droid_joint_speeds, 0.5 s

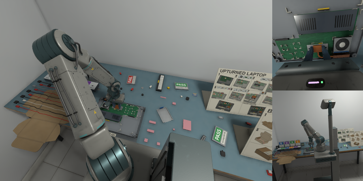R joints 39 45 -35 126 60 28 -32, 205 -369 37, 0 0 -100, 100 0 0, 29. Torso joints 561. Base. Head -74 49. Camera -55 75 770, 18 -64 -75, -96 -27 0

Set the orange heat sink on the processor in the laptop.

[0.00, 0.00, 0.00, 0.00, 0.00, 0.00, -0.01, 0.60, 0.000, 0.000, 0.000, 0.000, 0.00, 0.00]
